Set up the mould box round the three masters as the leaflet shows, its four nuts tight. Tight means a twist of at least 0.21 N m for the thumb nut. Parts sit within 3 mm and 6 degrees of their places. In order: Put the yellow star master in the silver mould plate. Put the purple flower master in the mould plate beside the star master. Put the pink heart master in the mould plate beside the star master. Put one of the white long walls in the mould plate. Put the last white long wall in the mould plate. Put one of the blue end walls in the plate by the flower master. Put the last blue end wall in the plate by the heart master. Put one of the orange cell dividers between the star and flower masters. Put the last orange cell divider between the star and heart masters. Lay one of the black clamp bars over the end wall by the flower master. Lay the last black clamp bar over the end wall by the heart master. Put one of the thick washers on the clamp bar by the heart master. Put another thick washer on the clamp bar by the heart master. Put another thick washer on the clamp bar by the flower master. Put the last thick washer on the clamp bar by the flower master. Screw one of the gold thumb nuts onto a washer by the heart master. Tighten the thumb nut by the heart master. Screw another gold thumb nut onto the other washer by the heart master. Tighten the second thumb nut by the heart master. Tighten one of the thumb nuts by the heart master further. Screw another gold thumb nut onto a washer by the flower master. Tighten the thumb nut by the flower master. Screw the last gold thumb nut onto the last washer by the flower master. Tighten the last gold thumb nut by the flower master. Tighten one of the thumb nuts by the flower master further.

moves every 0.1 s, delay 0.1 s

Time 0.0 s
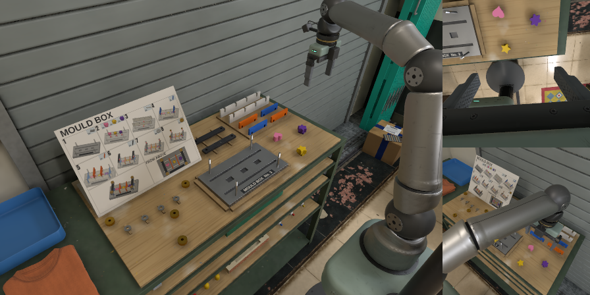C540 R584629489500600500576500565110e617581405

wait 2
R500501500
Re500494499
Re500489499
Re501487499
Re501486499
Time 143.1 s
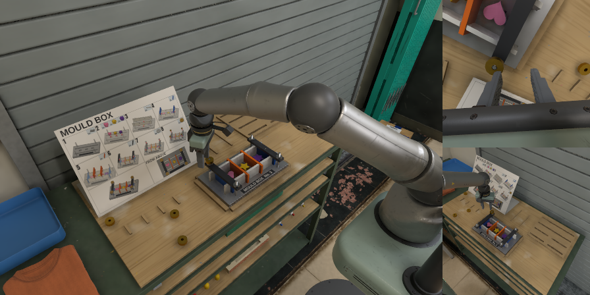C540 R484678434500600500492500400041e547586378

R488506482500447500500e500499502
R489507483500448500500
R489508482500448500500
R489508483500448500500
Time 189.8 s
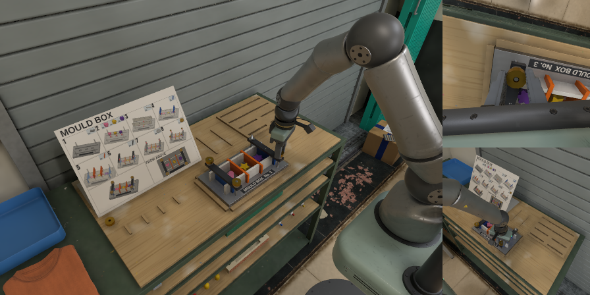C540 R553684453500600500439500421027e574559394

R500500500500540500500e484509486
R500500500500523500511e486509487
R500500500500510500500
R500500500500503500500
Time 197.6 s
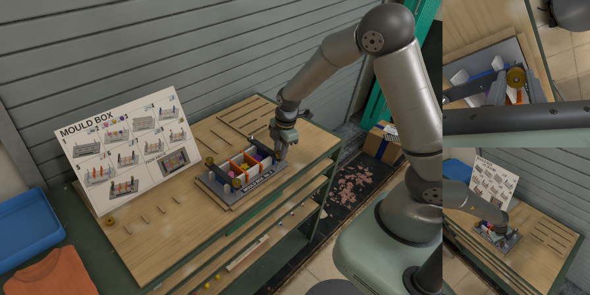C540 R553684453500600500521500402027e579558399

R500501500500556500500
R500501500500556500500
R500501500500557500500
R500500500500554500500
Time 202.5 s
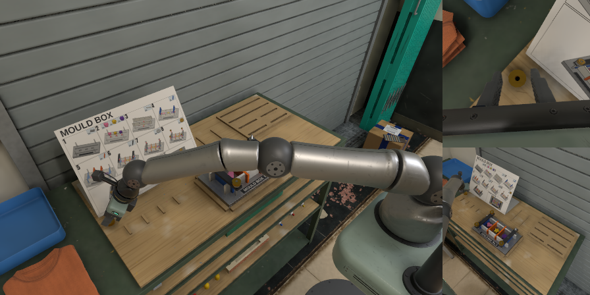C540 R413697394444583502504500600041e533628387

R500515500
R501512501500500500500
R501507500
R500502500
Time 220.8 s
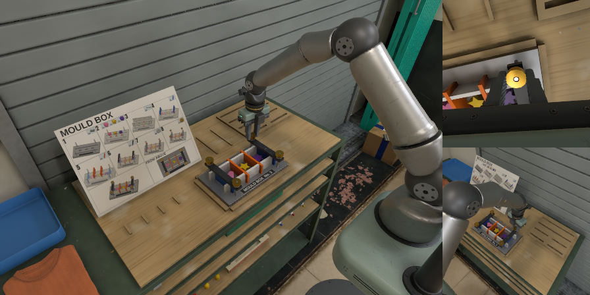C540 R530684479500600500594500535027e576571423

R500500500500557500500
R500500500500556500500
R500500500500556500500
R500500500500557500500
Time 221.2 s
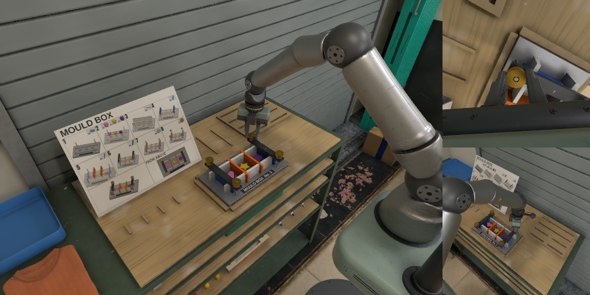C540 R530684479500600500587500451027e570572417

R500500500500556500500
R500500500500556500500
R500500500500557500500
R500500500500557500500
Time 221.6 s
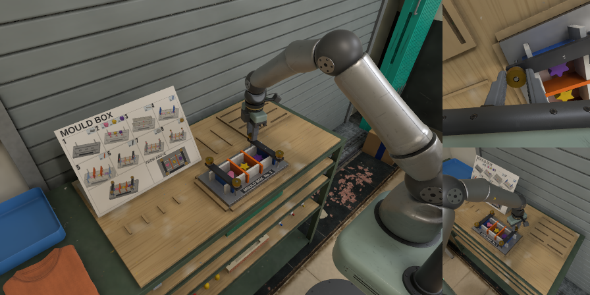C540 R530684479500600500519500402027e564575412

R500500500500556500500
R500500500500556500500
R500500500500556500500
R500500500500554500500
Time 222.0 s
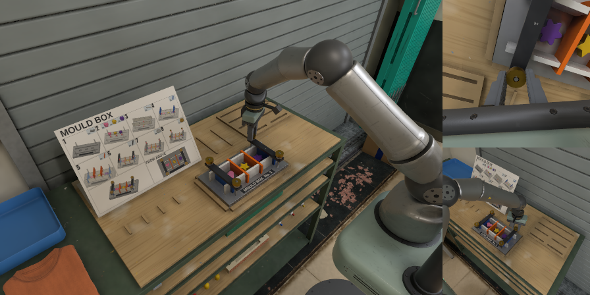C540 R530684479500600500447500415027e560578408

R500500500500540500500
R500500500500523500511
R500500500500511500500
hold
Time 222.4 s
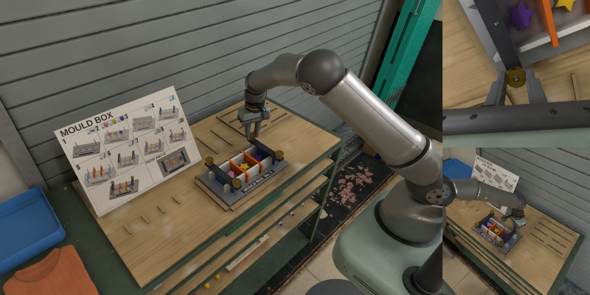C540 R530684479500600500408500461027e555581404

hold
R500500500500495500500
R500500500500476500500
R500500500500455500500
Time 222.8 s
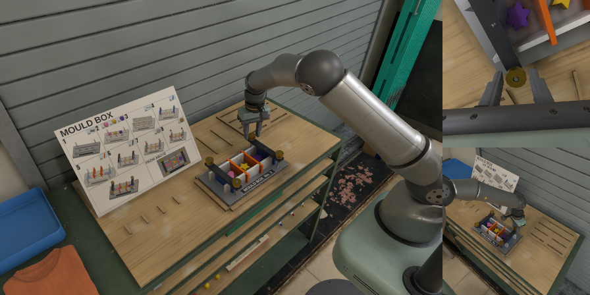C540 R530684479500600500408500462038e555581404

R501500500500445500500
R500500500500443500500
R500500500500444500500
R500500500500444500500
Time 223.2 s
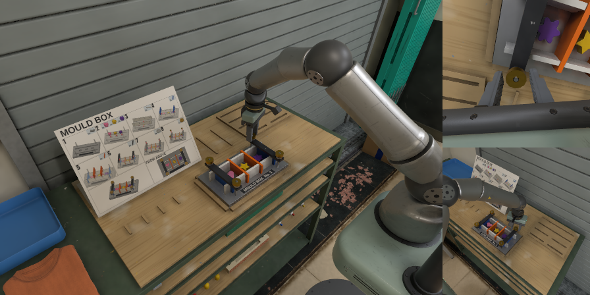C540 R530684479500600500471500404038e562576410

R500500500500443500500
R500500500500443500500
R500500500500444500500
R500500500500444500500
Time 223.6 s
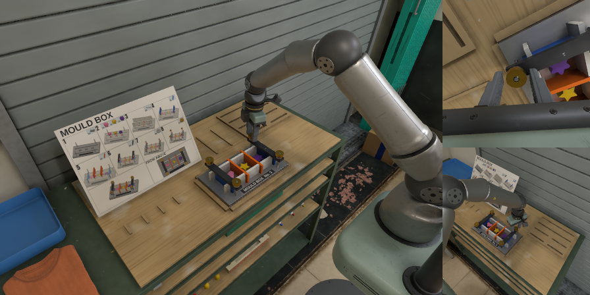C540 R530684479500600500554500416038e569573416

R500500500500444500500
R500500500500444500500
R500500500500443500500
R500500500500444500500
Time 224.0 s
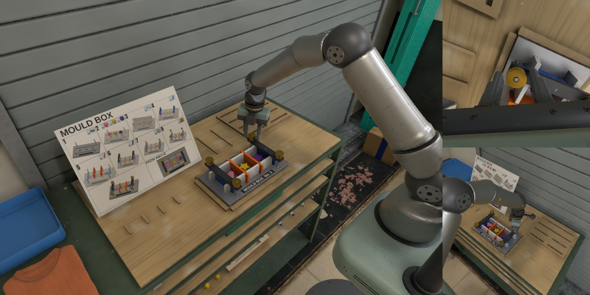C540 R530684479500600500597500476038e573572420

R500500500500444500500
R500500500500443500500
R500500500500444500500
R500500499500444499500
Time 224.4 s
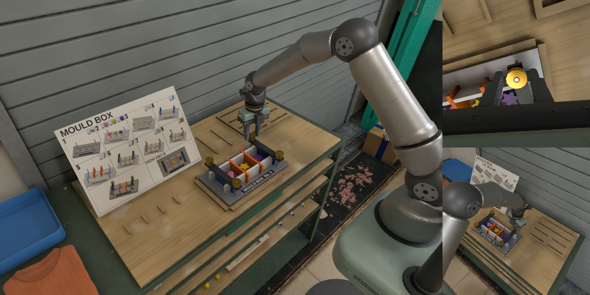C540 R530684479499600500581500559038e579571426

R500500500500443499500
R500500500500444500500
R501500500500444500500
R500500500500444500500
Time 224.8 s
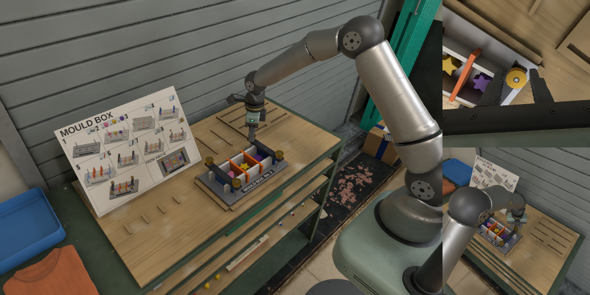C540 R530684479500600500497500600038e587572433

R500501500499444500500
R500501500499443500500
R500500500500443500500
R500500500500444500500
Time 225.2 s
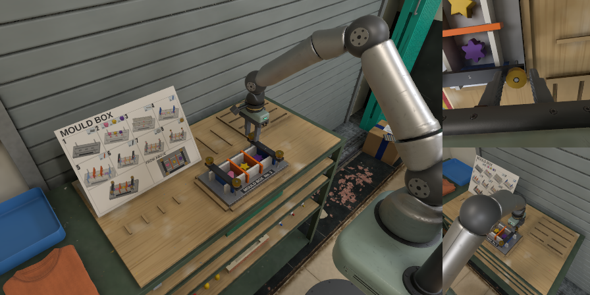C540 R530684479500600500422500562038e593574439

R500500500500444500500
R500500500500444500500
R500500500500444501500
R500501500500444500500
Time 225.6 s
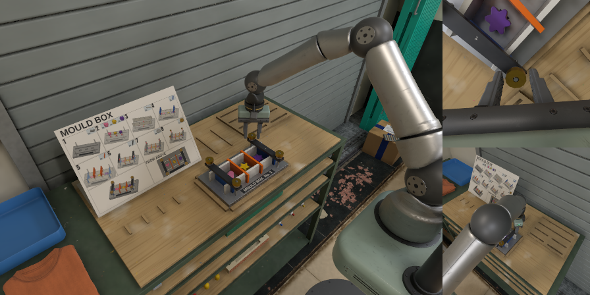C540 R530684479500600500400500491038e597576444

R500500500500444500500
R500500499500446500500
R501500500500460500500
R500500500500477500484
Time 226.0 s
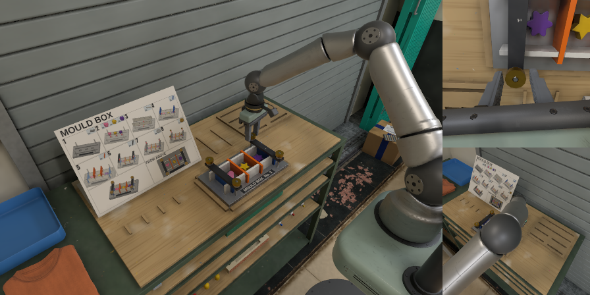C540 R530684479500600501447500415038e603581450

R499500500500490500500
hold
hold
R500500500499500500493
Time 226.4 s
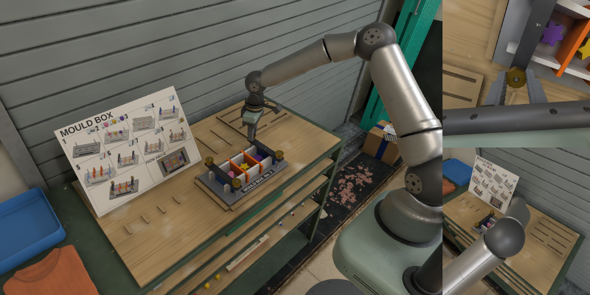C540 R530684479500600501460501409027e604581451

R500500500499500500504
hold
hold
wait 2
R500500500500523500500
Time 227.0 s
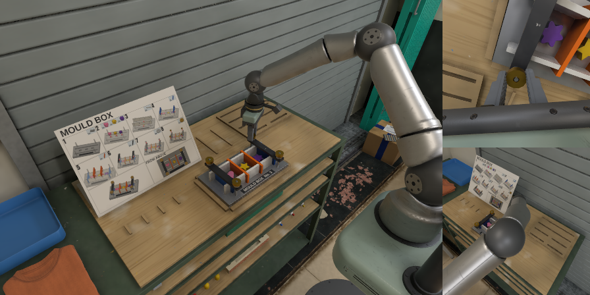C540 R530684479500600500460500409027e604582451

R500500500500547500500
R500500500500555500500
R500500500500555500500
R500500500500555500500
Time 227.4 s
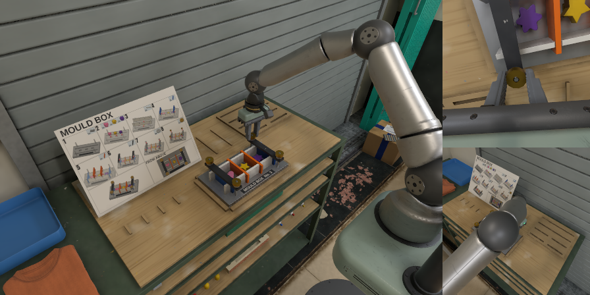C540 R530684479500600500407500463027e599577446

R500500500501555500500
R500500500501555500500
R500500500500555500500
R500500500500555500500
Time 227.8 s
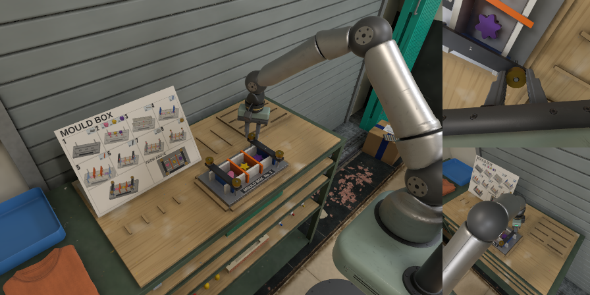C540 R530684479500600500406500535027e595575441

R500500500500555500500
R500500500500555500500
R500500500500555500500
R500500500500555499500
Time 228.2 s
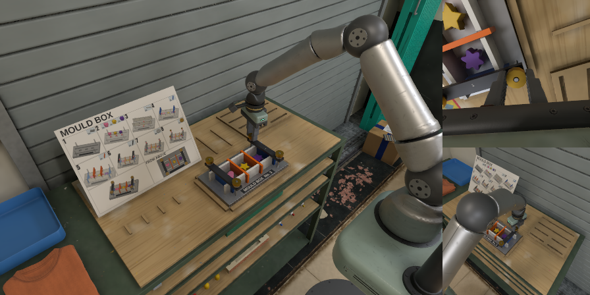C540 R530684479499600500464500593027e589572435

R500500500500555499500
R500500500500555500500
R500500500500555500500
R500500500500555500500
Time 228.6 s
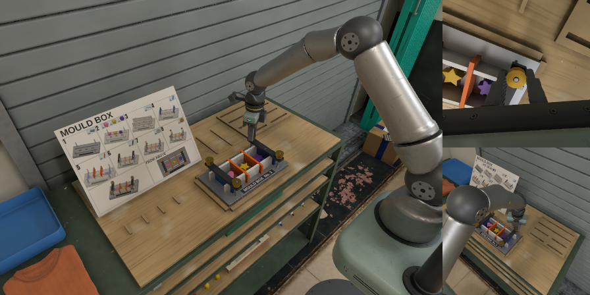C540 R530684479500600500555500583027e581571428

R500500500500555500500
R500500500500555500500
R500500500500555500500
R500500500500555500500
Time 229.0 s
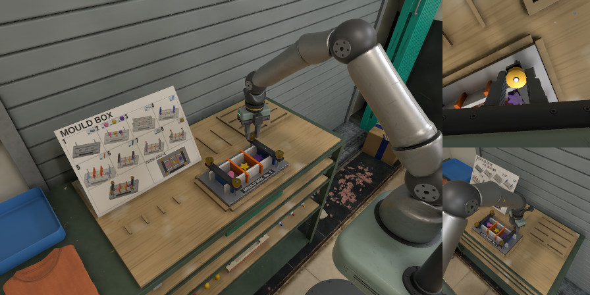C540 R530685479500600500599500514027e576571423

R500500500500555500500
R500500500500555500500
R500500500500555500500
R500500500500556500500
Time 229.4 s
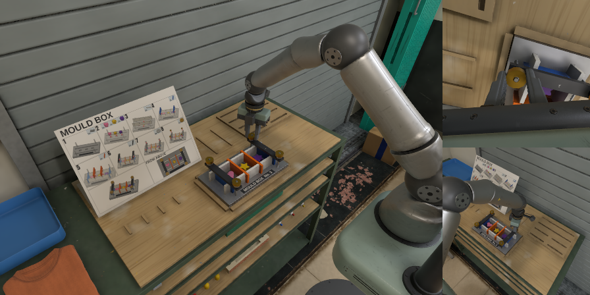C540 R530685479500600500577500436027e570573417

R500500500500556500500
R500500500500556500490
R500500500501554500490
R500500500500540500490
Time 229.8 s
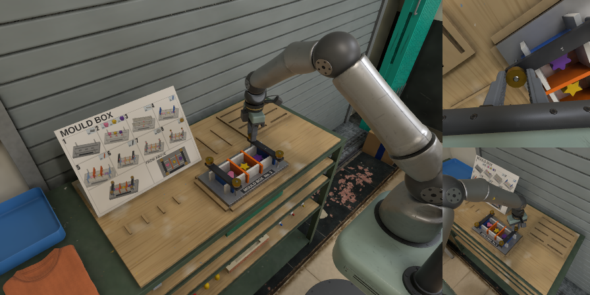C540 R530684479500600500514500401028e565574413

R500501500500523500500
R501501500500511500490
R500501500500504500490
hold
